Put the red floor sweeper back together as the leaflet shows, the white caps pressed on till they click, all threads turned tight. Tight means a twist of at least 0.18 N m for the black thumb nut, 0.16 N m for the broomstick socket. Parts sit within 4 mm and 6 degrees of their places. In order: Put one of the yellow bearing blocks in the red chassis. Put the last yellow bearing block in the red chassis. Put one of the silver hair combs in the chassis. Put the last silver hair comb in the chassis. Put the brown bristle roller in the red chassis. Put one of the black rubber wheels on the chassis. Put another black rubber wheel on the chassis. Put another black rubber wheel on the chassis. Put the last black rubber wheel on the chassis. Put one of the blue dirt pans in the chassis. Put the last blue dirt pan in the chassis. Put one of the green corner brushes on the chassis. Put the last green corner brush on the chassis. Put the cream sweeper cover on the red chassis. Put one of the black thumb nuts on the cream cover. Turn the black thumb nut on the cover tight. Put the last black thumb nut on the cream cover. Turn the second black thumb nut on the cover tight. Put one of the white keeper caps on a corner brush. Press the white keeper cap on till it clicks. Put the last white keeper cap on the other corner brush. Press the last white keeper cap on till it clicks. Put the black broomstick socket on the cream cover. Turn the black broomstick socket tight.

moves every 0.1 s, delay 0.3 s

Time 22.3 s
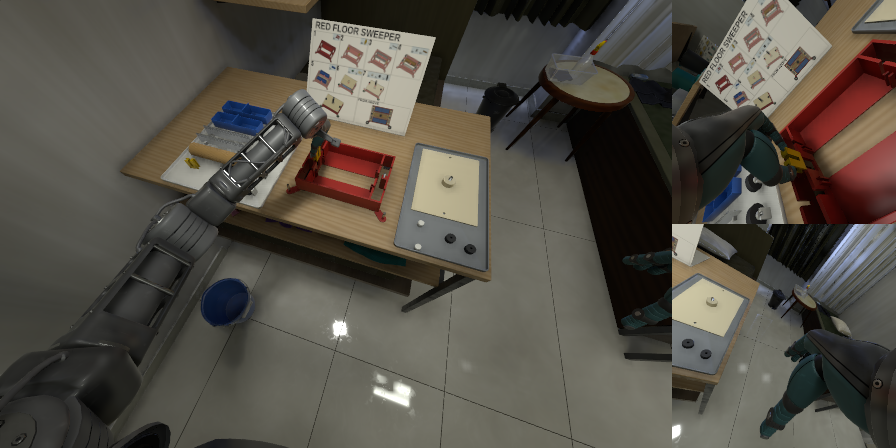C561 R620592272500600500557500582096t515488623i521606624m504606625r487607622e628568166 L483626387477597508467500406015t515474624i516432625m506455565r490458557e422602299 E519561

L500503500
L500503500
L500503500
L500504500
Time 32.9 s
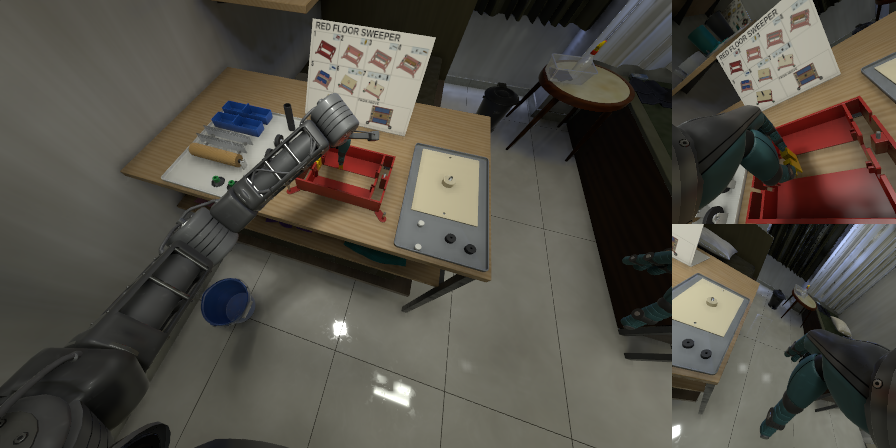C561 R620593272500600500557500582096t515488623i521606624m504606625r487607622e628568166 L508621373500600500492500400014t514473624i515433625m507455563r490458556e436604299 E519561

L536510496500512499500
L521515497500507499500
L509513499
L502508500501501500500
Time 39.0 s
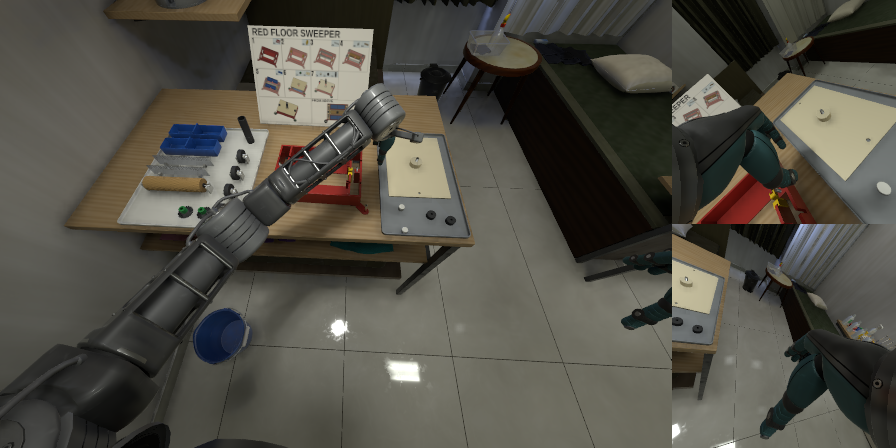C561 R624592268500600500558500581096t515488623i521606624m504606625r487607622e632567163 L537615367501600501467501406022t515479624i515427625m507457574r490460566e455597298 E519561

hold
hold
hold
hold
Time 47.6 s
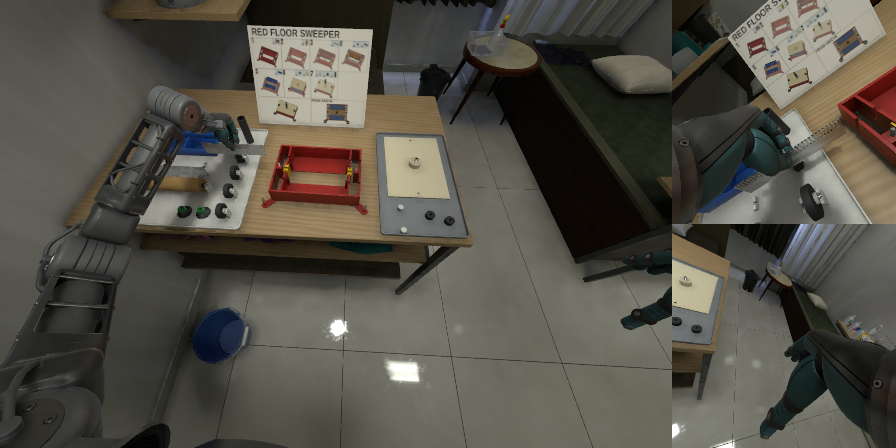C561 R624592268500600500558500581096t515488623i521606624m504606625r487607622e632567163 L429625387500600500493500400000t515459624i523445625m506445625r490458557e392603284 E519561

L561494496
L561495496e534499516
L561496496
L559496497
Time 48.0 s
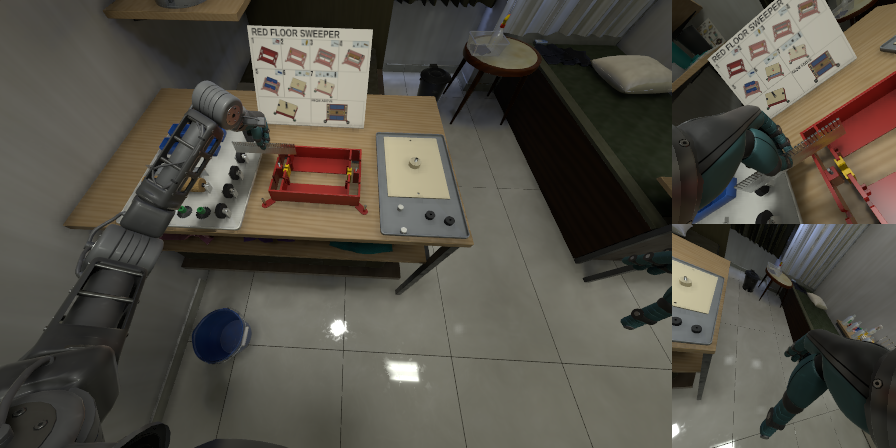C561 R624592268500600500558500581096t515488623i521606624m504606625r487607622e632567163 L454622385500600499493499400000t515459624i523445625m506445625r490458557e406605291 E519561

L553501497
L545506497
L529513497
L515514499
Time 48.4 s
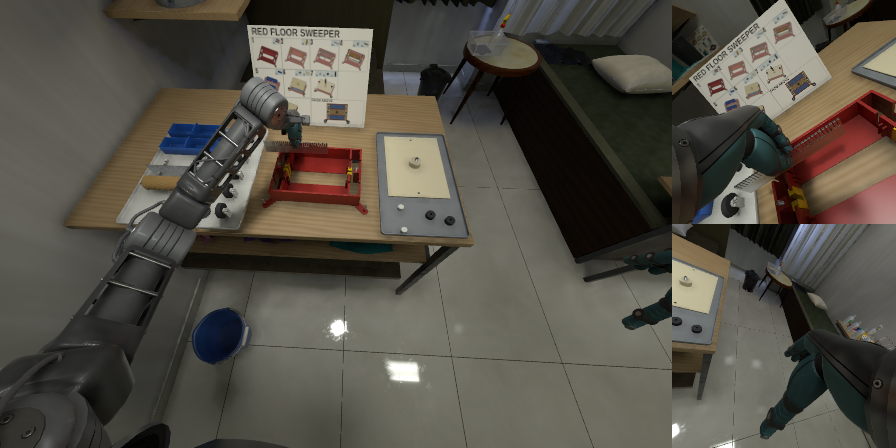C561 R624591268500600500558500581096t515488623i521606624m504606625r487607622e632567163 L479620384500600499492499400000t515459624i523445625m506445625r490458557e421603296 E519561

L505511500
hold
hold
Lt500493498i500503499r500499499
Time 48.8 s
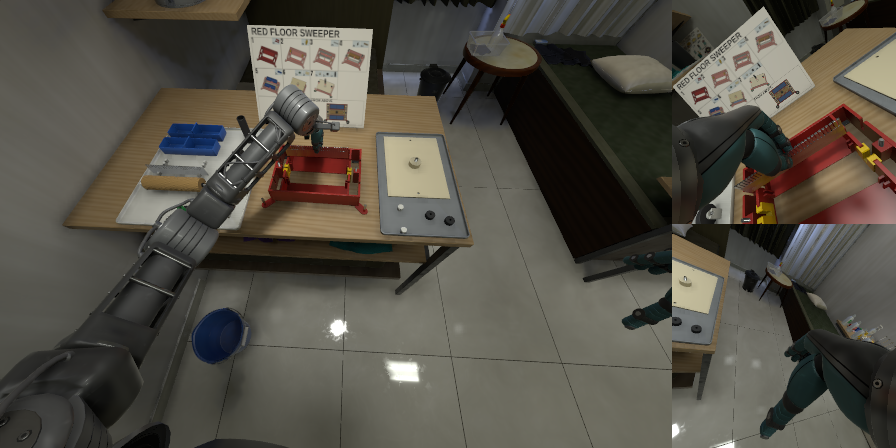C561 R624591268500600500558500581096t515488623i521606624m504606625r487607622e632567163 L490625383500600499492499400000t515459624i523445625m506445625r490458557e427605296 E519561

L499500500501501500500
L500501499502501500500
L500502498503500501500
L501503498504500501500
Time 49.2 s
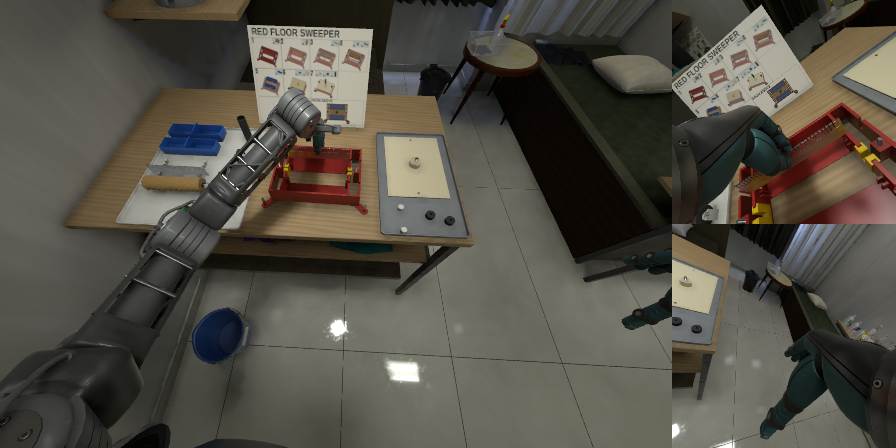C561 R624591268500600500558500581096t515488623i521606624m504606625r487607622e632567163 L490625383500600500492500400000t515459624i524445625m506445625r490457556e427605296 E519561

L500503498504500500500
L500504499
L500504499501500500500
L501505500
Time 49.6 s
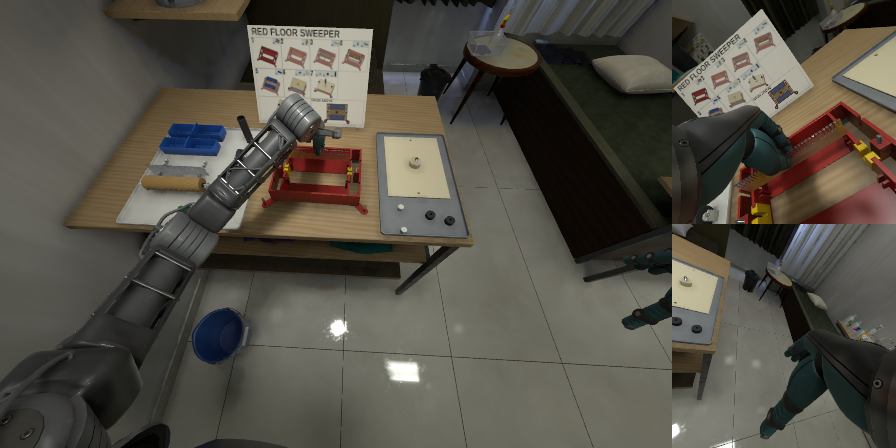C561 R624591268500600500558500581096t515488623i521606624m504606625r487607622e632567163 L490626383499600504492504400000t515459624i524445625m506445625r490457556e425607295 E519561

L500506500
L500506500
L500505500
L500505500
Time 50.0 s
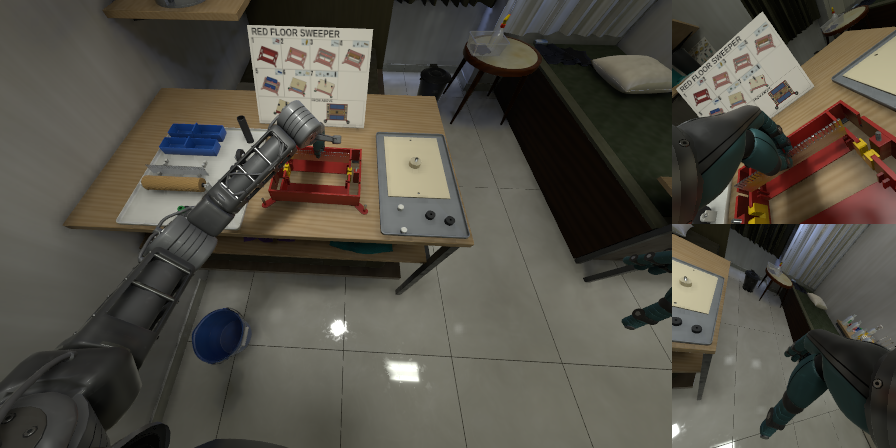C561 R624591268500600500558500581096t515488623i521606624m504606625r487607622e632567163 L490629382499600506492506400000t515459624i524445625m506445625r490457556e424608294 E519561

L500505500
L500504500
hold
hold
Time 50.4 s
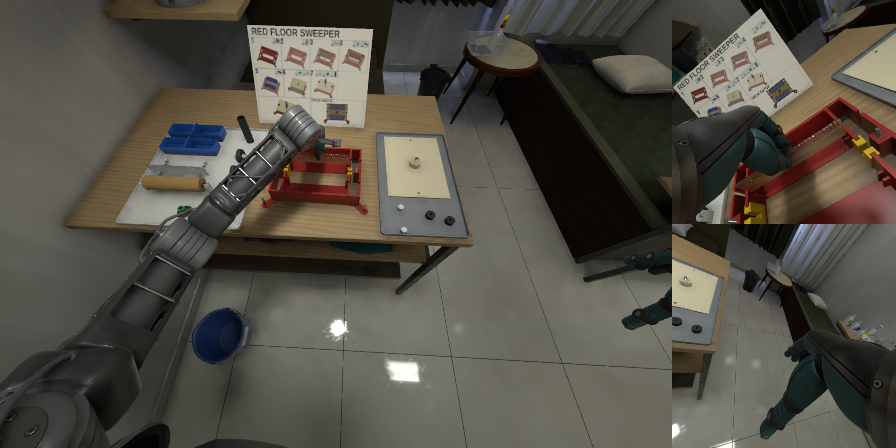C561 R624591268500600500558500581096t515488623i521606624m504606625r487607622e632567163 L490630382499600506492506400000t515459624i524445625m506445625r490457556e424609294 E519561

hold
L500499500500499500500
L500499501500498500500
hold
hold
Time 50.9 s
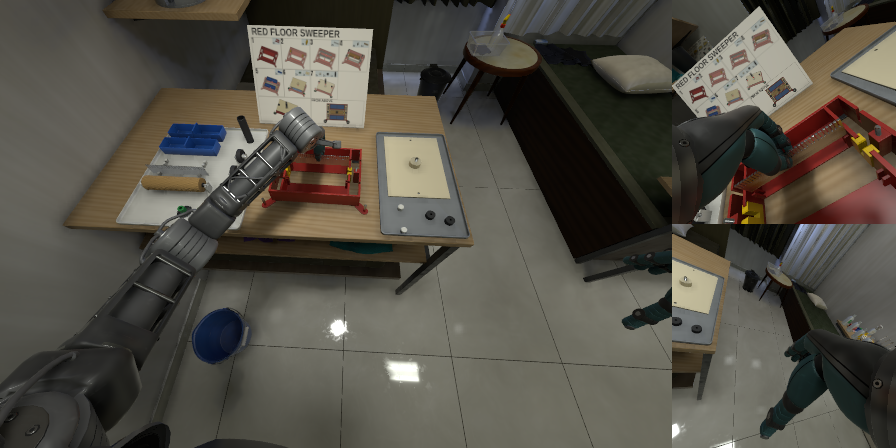C561 R624591268500600500558500581096t515488623i521606624m504606625r487607622e632567163 L490631382499600506492505400000t515459624i524445625m506445625r490457556e424609294 E519561

hold
L500500499
hold
hold
hold
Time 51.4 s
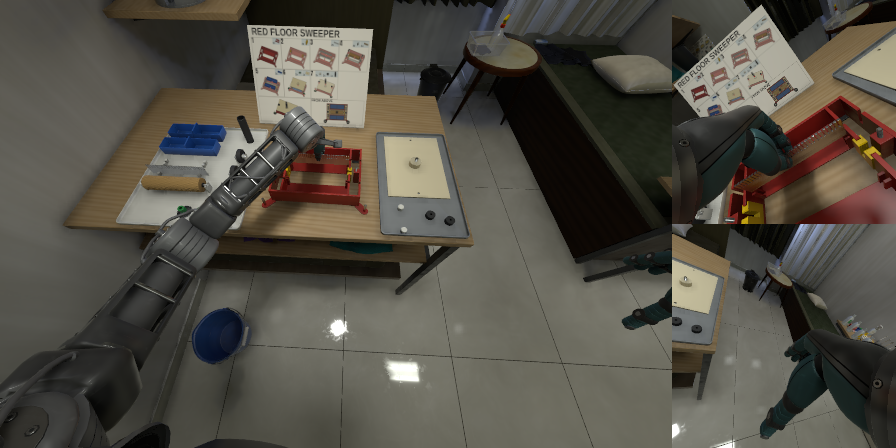C561 R624591268500600500558500581096t515488623i521606624m504606625r487607622e632567163 L490631382499600506494505400000t515459624i524445625m506445625r490457556e425609294 E519561

L500501500
L500502500
L500503500
L500503500
L500503500
L500502500
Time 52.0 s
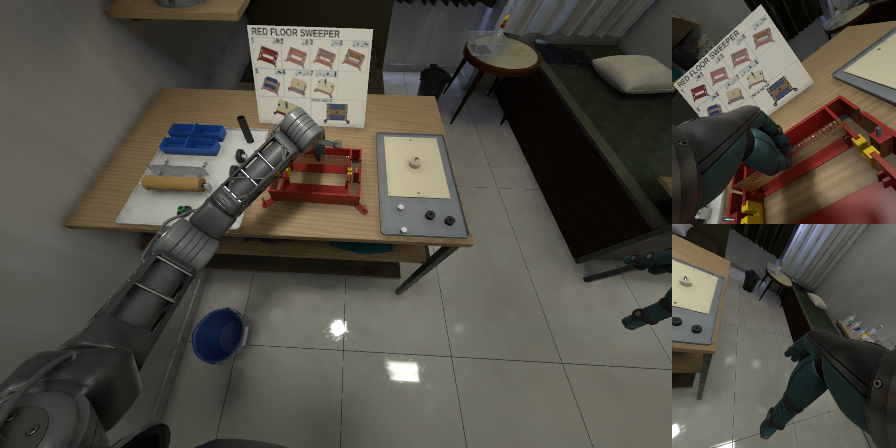C561 R624591268500600500558500581096t515488623i521606624m504606625r487607622e632567163 L490632382499600506494505400000t515459624i524445625m506445625r490457556e425609293 E519561

L500502500
L500502500
hold
hold
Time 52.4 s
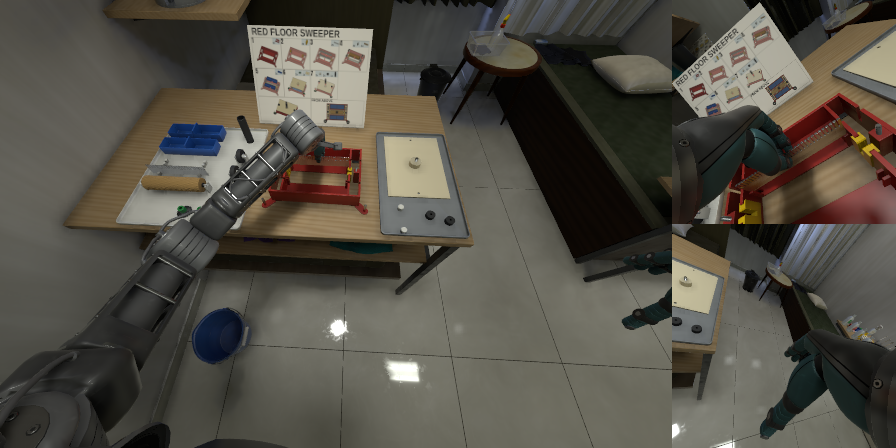C561 R624591268500600500558500581096t515488623i521606624m504606625r487607622e632567163 L490633382499600506494505400000t515459624i524445625m506445625r490457556e425610293 E519561

hold
L500496500
L500493500
L500491501
L500492501
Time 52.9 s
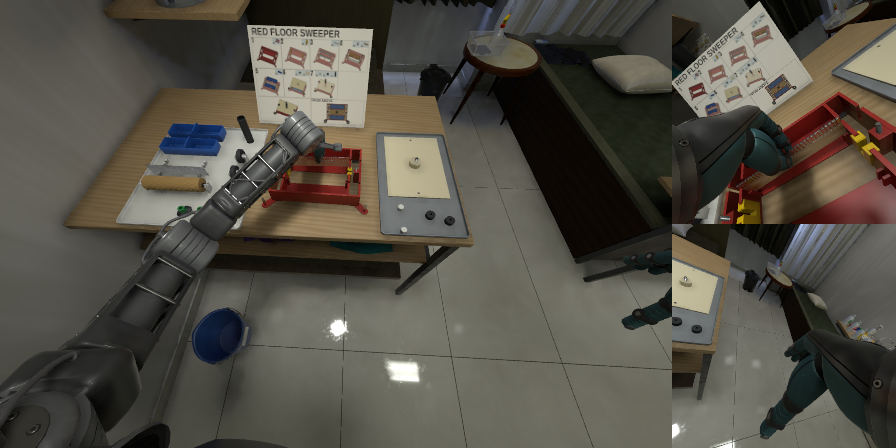C561 R624591268500600500558500581096t515488623i521606624m504606625r487607622e632567163 L490633382499600506494505400000t515459624i524445625m506445625r490457556e425610293 E519561

L500495500
Lt501493497m500504497
hold
hold
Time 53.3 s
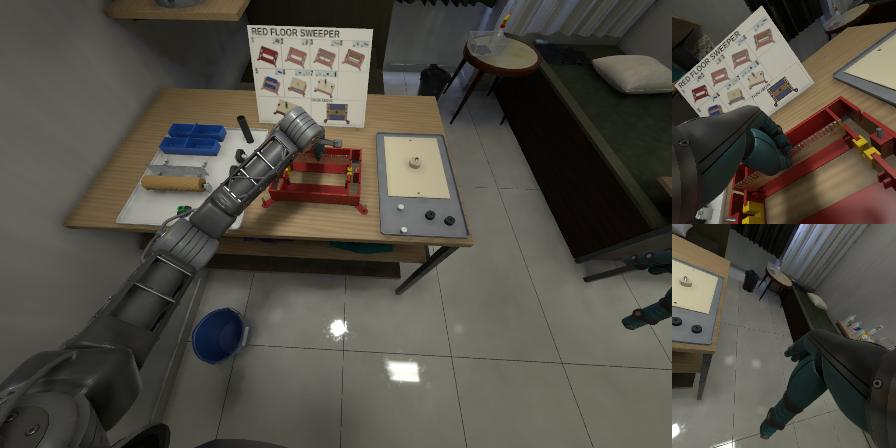C561 R624591268500600500558500581096t515488623i521606624m504606625r487607622e632567163 L490630382499600506494506400000t515459624i524445625m506445625r490457556e425609294 E519561

L500503500
L500505500500501500500
L500505500
hold
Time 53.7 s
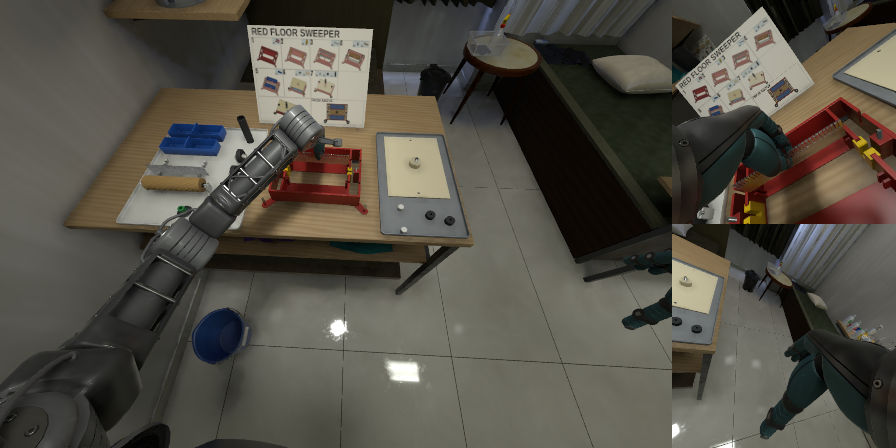C561 R624591268500600500558500581096t515488623i521606624m504606625r487607622e632567163 L490630382499600506494506400000t515459624i524445625m507445624r490457556e425609294 E519561

hold
hold
L500497500
L500496500
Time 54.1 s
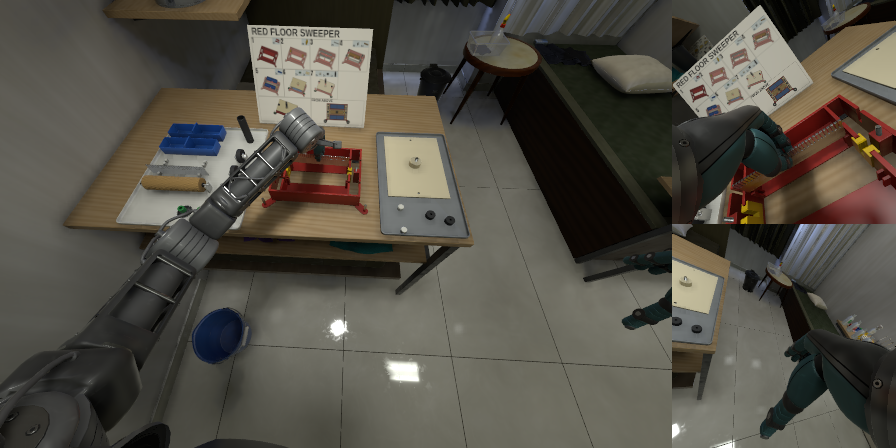C561 R624591268500600500558500581096t515488623i521606624m504606625r487607622e632567163 L490632382499600506493505400000t515459624i524445625m507445624r490457556e425609293 E519561

hold
hold
hold
L500500500500500499500
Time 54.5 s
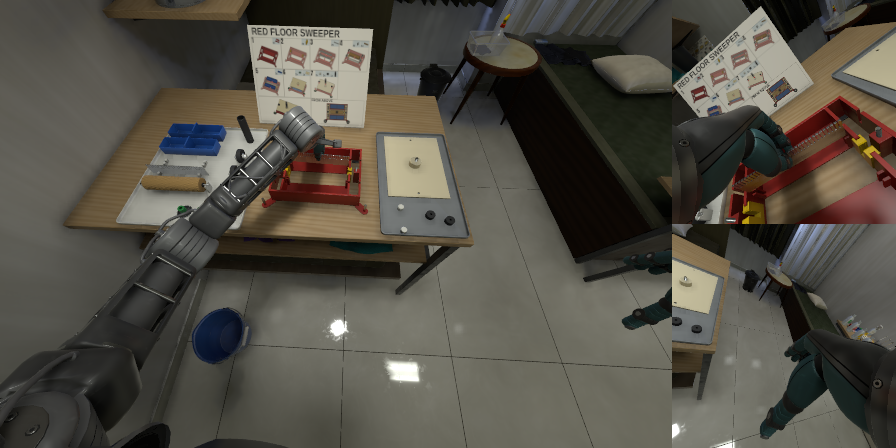C561 R624591268500600500558500581096t515488623i521606624m504606625r487607622e632567163 L490631382499600506493506400000t515459624i524445625m507445624r490457556e425609294 E519561

L500499501499500497500
L499500501499500497500
L499502501
L500503500
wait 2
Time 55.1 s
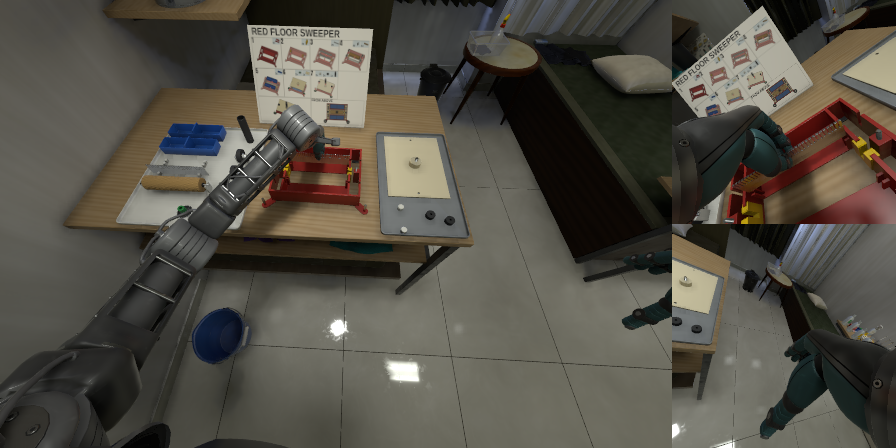C561 R624591268500600500558500581096t515488623i521606624m504606625r487607622e632567163 L490631383502600505493505400000t515459624i524445625m507445624r490457556e424609293 E519561

Lt501493498m499503499
hold
L500500500
L500501500
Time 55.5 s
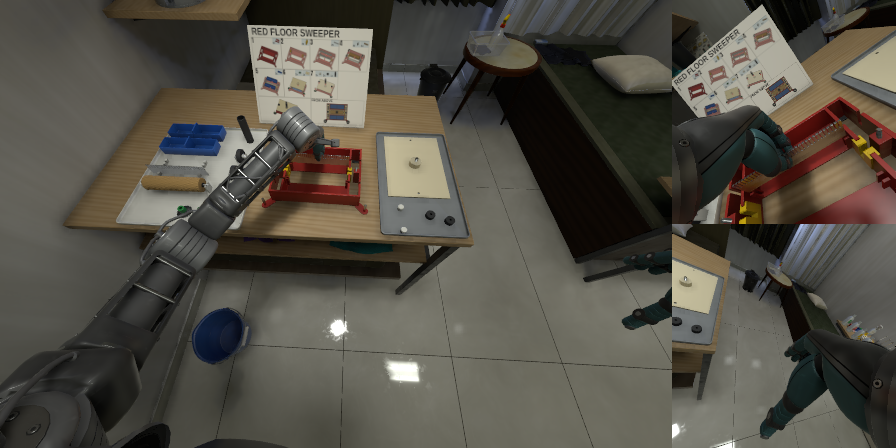C561 R624591268500600500558500581096t515488623i521606624m504606625r487607622e632567163 L490631383502600505493505400000t515459624i524445625m506445624r490457556e424610293 E519561

L500502500
L500503500
L500503500
L500503500
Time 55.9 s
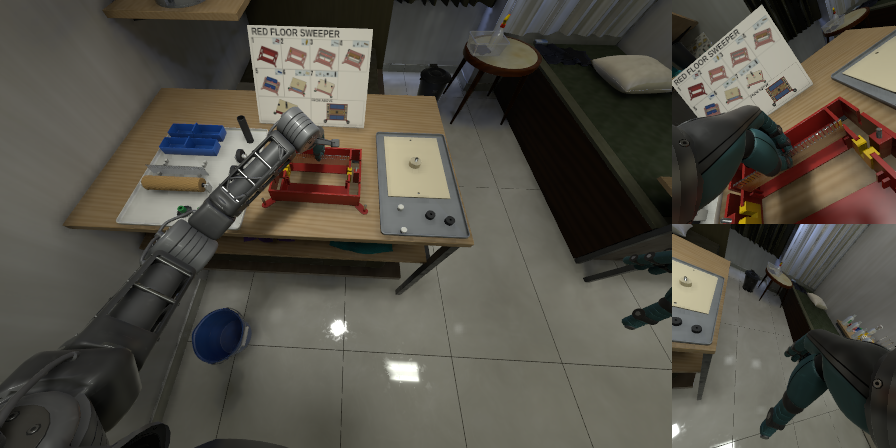C561 R624591268500600500558500581096t515488623i521606624m504606625r487607622e632567163 L490632383502600505493505400000t515459624i524445625m506445625r490457556e424610293 E519561

hold
L500501501
hold
L500500499e497497501
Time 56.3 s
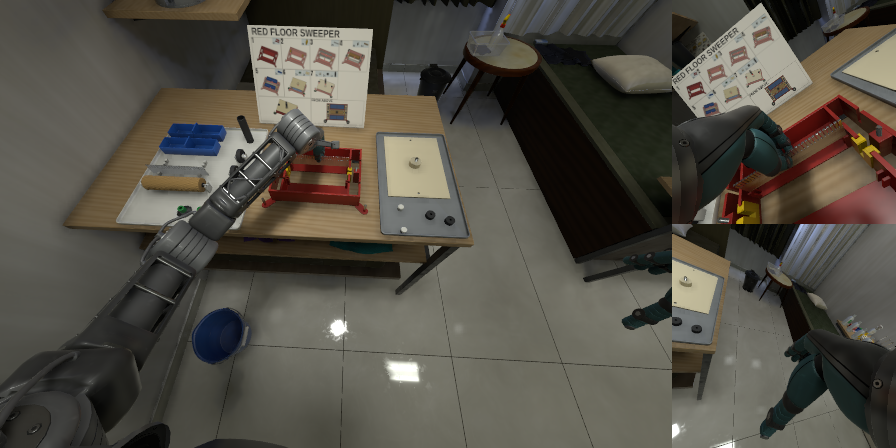C561 R624591268500600500558500581096t515488623i521606624m504606625r487607622e632567163 L490633383502600505493505400000t515459624i524445625m506445625r490457556e424610293 E519561

hold
L499500500
hold
hold
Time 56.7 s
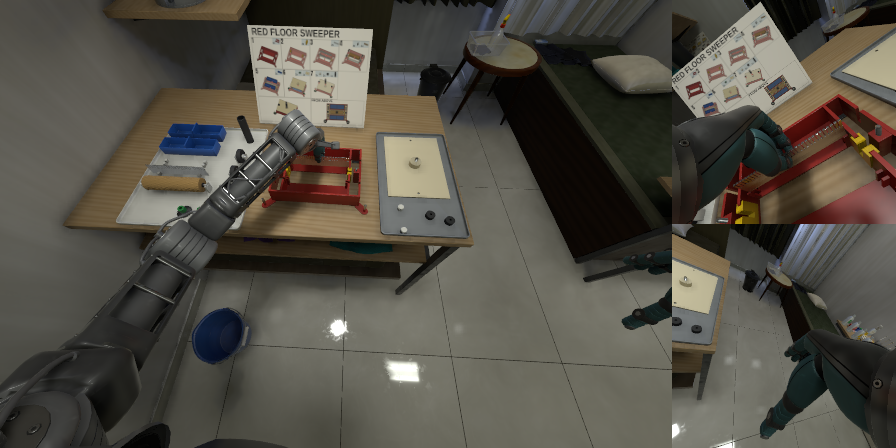C561 R624591268500600500558500581096t515488623i521606624m504606625r487607622e632567163 L490633382502600505493505400000t515459624i524445625m506445625r490457556e423609293 E519561

hold
L500501500
L500502500
L500504500
L500505500
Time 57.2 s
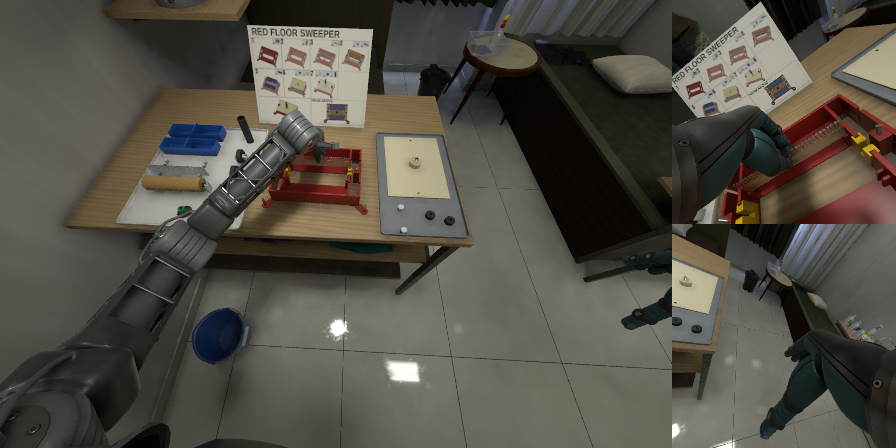C561 R624591268500600500558500581096t515488623i521606624m504606625r487607622e632567163 L490634383502600505493505400000t515459624i524445625m506445625r490457556e423610293 E519561

L500506500
L500506500
L500506500
L500506500
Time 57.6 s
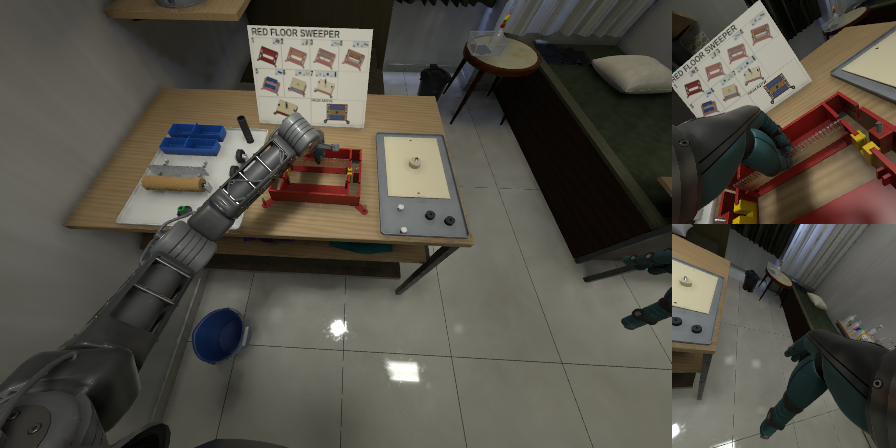C561 R624591268500600500558500581096t515488623i521606624m504606625r487607622e632567163 L490635383502600505493505400000t515459624i524445625m506445625r490457556e423610293 E519561

L500507500
L500507500
L500506500
L500505500
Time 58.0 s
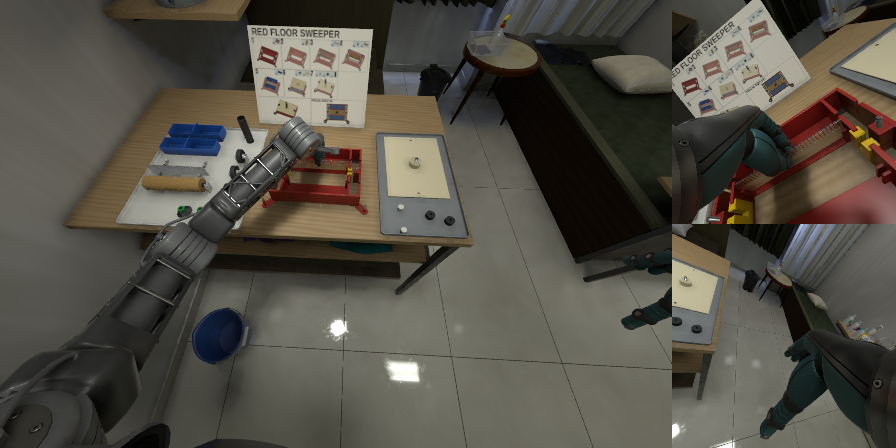C561 R624591268500600500558500581096t515488623i521606624m504606625r487607622e632567163 L490638383502600505493505400000t515459624i524445625m506445625r490457556e423611292 E519561

L500503500
hold
L500500500
hold
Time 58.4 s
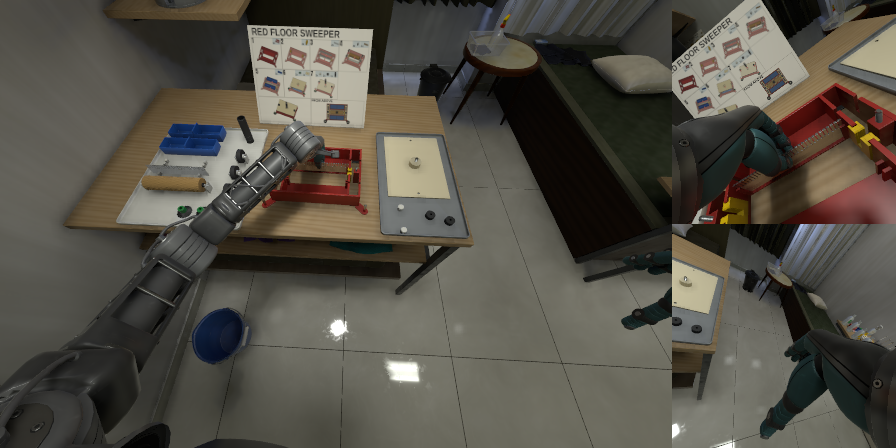C561 R624591268500600500558500581096t515488623i521606624m504606625r487607622e632567163 L490640383502600505493505400000t515459624i524445625m506445625r490457556e423612292 E519561

hold
L500500500t500496499i499502500m500501500
Lt500501500i500501500m500501500
Lt500502500i500498500m500498500
Lt500504500i500496500m500496500
Lt500504500i500495500m500495500
Lt500504500m500497500r500501502
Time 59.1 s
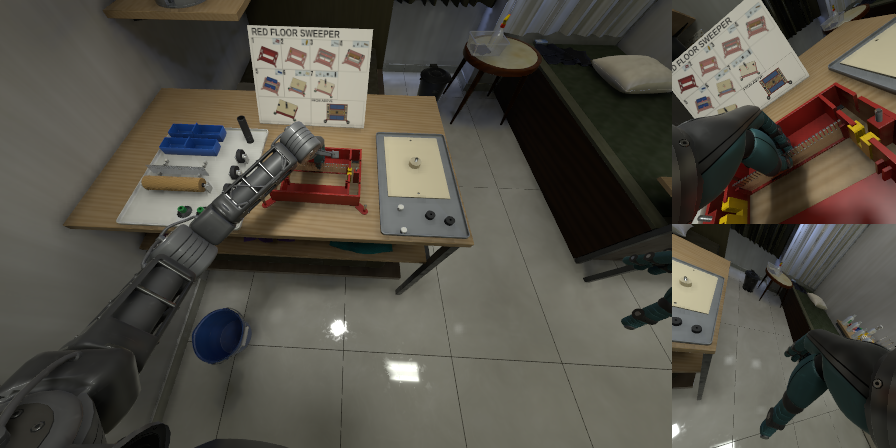C561 R624591268500600500558500581096t515488623i521606624m504606625r487607622e632567163 L490640383502600505493505400002t515461624i524445626m506444625r490457556e423612292 E519561

Lt500503500i500498500r500502506
Lr500503507
L500493500m500499500r500502506
L500481500t500501500r500501504
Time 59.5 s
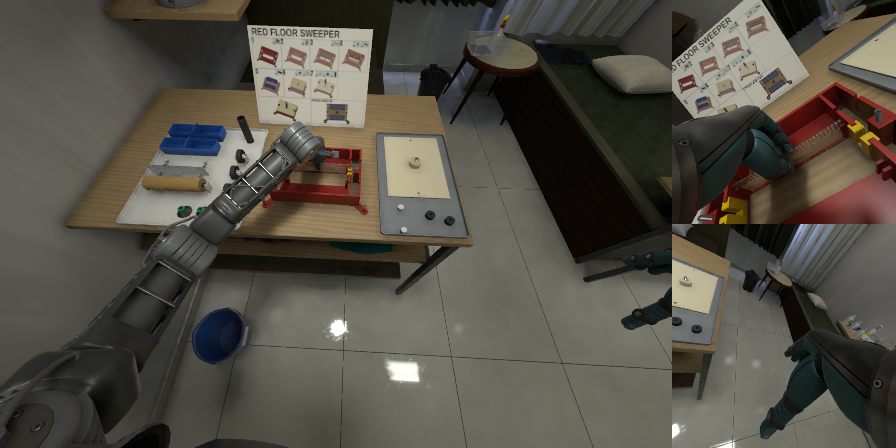C561 R624591268500600500558500581096t515488623i521606624m504606625r487607622e632567163 L490640383502600505493505400010t515465624i524440626m506440625r490458558e423612292 E519561

L490471500t500503500i500498499m500497500r500500503
L473468500
L453474500499500500500i500498500
L441484499
